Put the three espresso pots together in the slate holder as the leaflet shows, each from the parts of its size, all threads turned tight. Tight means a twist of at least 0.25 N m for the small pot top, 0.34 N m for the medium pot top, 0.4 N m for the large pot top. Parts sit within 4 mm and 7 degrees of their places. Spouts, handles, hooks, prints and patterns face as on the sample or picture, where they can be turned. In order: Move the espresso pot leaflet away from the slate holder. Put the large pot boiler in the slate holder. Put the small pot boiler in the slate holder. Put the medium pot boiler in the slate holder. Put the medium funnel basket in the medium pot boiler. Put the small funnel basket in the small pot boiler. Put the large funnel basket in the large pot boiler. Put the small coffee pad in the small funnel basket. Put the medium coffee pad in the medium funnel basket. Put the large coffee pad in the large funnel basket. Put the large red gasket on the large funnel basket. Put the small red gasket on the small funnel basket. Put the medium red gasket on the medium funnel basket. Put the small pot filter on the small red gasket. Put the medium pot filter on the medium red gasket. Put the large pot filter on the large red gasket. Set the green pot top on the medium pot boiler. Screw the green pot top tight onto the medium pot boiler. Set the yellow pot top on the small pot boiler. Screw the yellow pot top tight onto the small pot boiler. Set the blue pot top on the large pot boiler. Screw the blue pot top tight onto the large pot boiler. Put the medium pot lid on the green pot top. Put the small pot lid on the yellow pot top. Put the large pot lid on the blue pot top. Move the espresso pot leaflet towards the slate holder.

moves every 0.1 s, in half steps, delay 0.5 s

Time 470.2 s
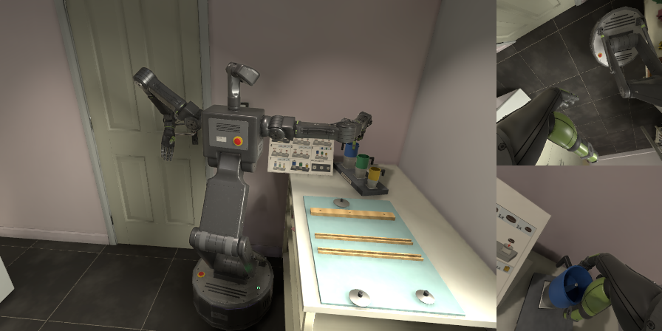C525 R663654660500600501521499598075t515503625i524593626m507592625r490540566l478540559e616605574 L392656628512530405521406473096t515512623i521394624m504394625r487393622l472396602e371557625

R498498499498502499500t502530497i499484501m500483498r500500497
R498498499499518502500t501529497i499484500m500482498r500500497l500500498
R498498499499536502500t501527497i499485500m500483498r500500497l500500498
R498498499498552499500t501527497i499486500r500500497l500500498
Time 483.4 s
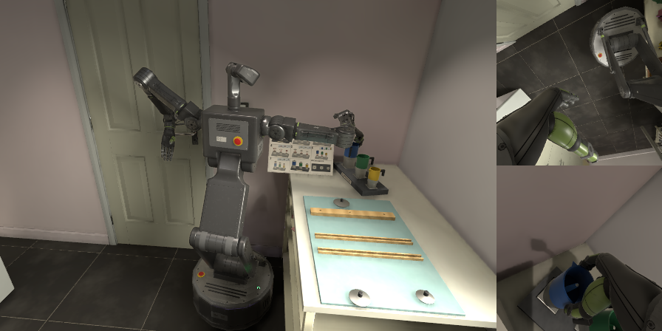C525 R662655660501600501596499526071t516505625i524591625m506591625r489543556l478542551e617617579 L392656628512530405521406473096t515512623i521394624m504394625r487393622l472396602e371557625

Ri499506500m500507500r501498506l501498505
Rt500493500r500499505l501499504
Rr500499503l501498504
Rr500500502l501498503
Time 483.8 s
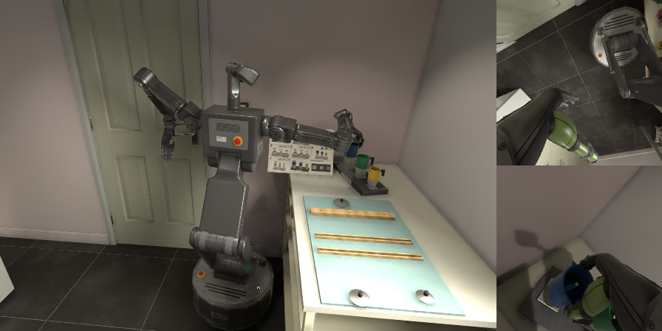C525 R662655659500600500598500521077t515503625i524595625m506595625r489543556l478542551e617619581 L392656628512530405521406473096t515512623i521394624m504394625r487393622l472396602e371557625

Rr500500502
R500496500r500500502l500500502
R500492500r500500502
R498484499r500500502
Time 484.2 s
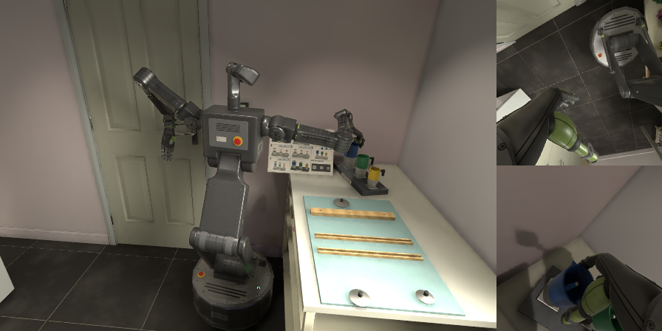C525 R662655659500600500598500521094t515492624i523601625m506602625r490541561l478540555e617619581 L392656628512530405521406473096t515512623i521394624m504394625r487393622l472396602e371557625

R497474501r500500502l500501501
R497466501
R498466499
R500476500500486500500
R500490500500466500500
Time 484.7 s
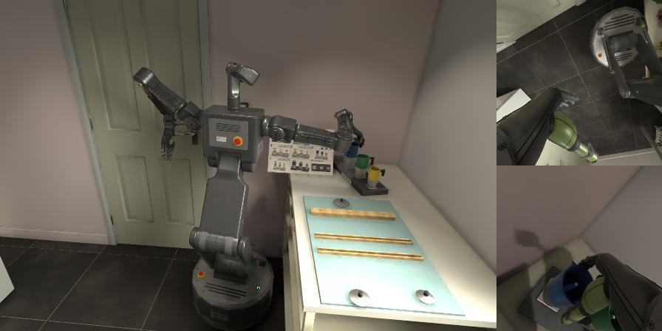C525 R662654659500600500598500521094t515492624i523601625m506602625r490541564l478538558e617619581 L392656628512530405521406473096t515512623i521394624m504394625r487393622l472396602e371557625

R499498497500444500500
R496498498500426500500e490366447
R496492503503420499500
R502494501504422500500
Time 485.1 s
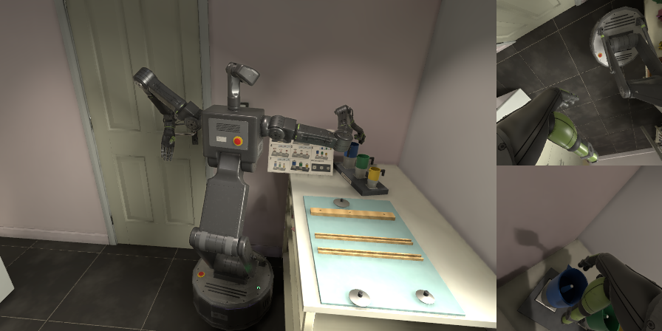C525 R662648660500600500597500522094t515492624i523601625m506602625r490541566l478539559e617618582 L392656628512530405521406473096t515512623i521394624m504394625r487393622l472396602e371557625

R504496502503422499500
R504498502501422498500
R504498502501420498500
R504498500501420498500
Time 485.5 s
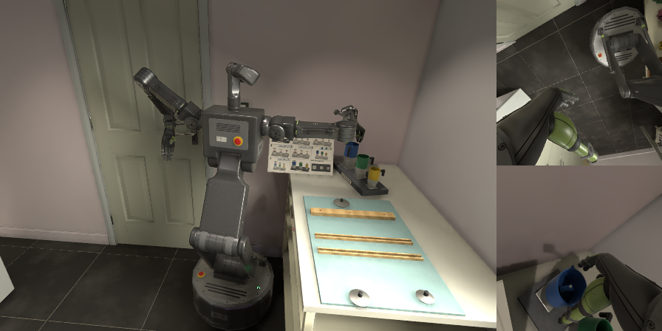C525 R661648659500600498577501563094t515492624i523601625m506602625r490541566l478539559e615597572 L392656627512530405521406473096t515512623i521394624m504394625r487393622l472396602e372557625

R500500500500430500500
R497500501498446499500
R496498503499468497500
R496496500499488497500
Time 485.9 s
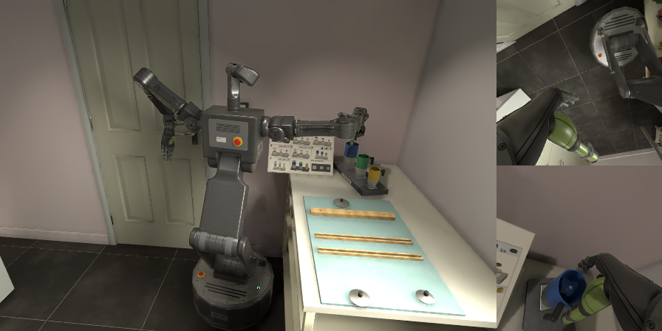C525 R662647659500600500529500596094t515492624i523601625m506602625r490541566l478539559e617606575 L392656627512530405521406473096t515512623i521394624m504394625r487393622l472396602e372557625

R496496498498498499500
hold
hold
R500508500
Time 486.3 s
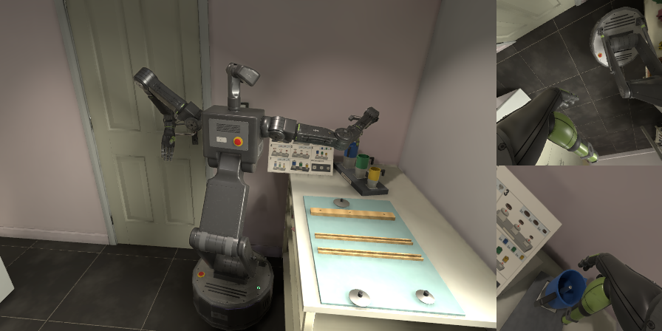C525 R663647660499600501482499598094t515492624i523601625m506602625r490541566l478539559e617619589 L393656628512530405521406473096t515512623i521394624m504394625r487393622l472396602e372557625

R498518499
R498526499
R498528499t500506500i500494500m500493500
R498524499t500512500i500488500m500487500
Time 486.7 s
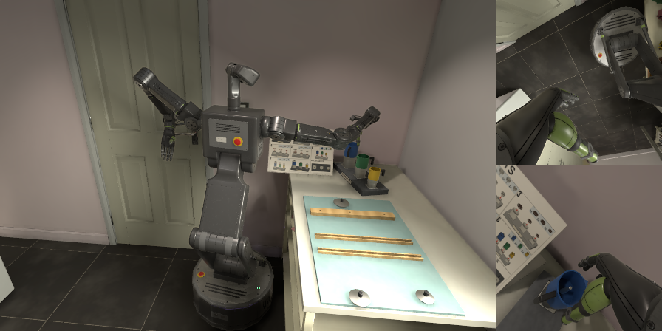C525 R662647660500600500480500598094t515492624i523601625m506602625r490541566l478539559e617619589 L392656627512530405521406473096t515512623i521394624m504394625r487393622l472396602e372557625

R498514499
Rt500508501i500497501m500496500
R498500499t501520501i500492502m500492500r500500497l501500498
Rt501522500i499490501m500490499
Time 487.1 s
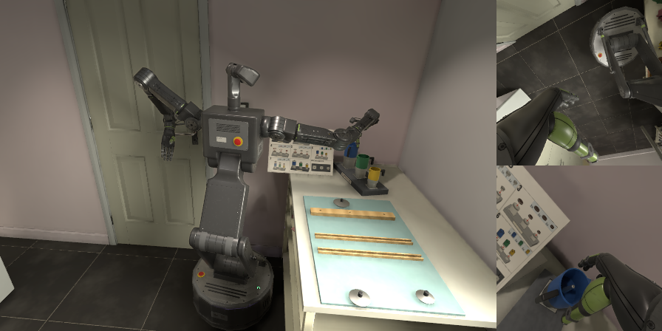C525 R662652660500600500480500598094t515493624i523601625m506601625r490541566l478539559e617620588 L392656628512530405521406473096t515512623i521394624m504394625r487393622l472396602e372557625

Rt502532497i499483500m500483498r500500497l501501497
Rt503536495i499480500m500480498r500500497
R498500499500502500500t503539493i499477499m500478497l501500498
R499500497500520500500t504540492r500500497l500500498e500478467
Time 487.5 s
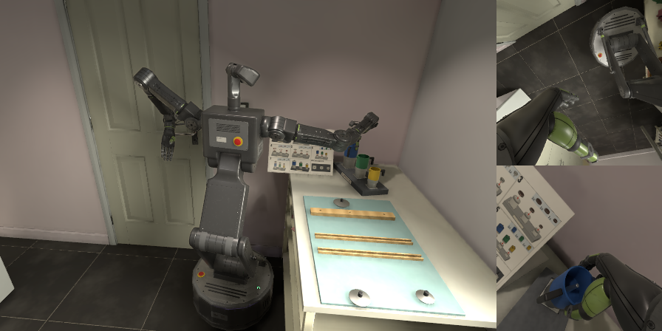C525 R662655660500600500480500598074t515504625i523593626m506592625r490541565l478539559e617621587 L392656628512530405521406473096t515512623i521394624m504394625r487393622l472396602e372557625

R499500497500542500500m500478496l500500498
R497500496500562500500r500501497l500500498
R496500498499574502500t503538493m499479497l500501498e494392442
R494500499499576502500t503534494i497480499m499480497r500501498l500501498
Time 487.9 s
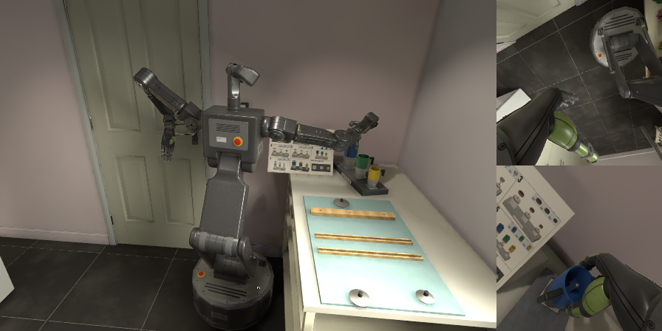C525 R662655660500600500480500598069t514507625i524591626m506591625r490541561l479540556e617621587 L392656628512530405521406473096t515512623i521394624m504394625r487393622l472396602e372557625

R495500497499574502500t502530496i498482499m500482498r500501498e490428484
R495502497499570502500t502527497i498483500m500484498l500501499
R494502499499572502500t502524498i499486500m500486499r499501499l500501499e499492502
R494502499499576502500t502520498i499488500m500488499r499501499e508552506
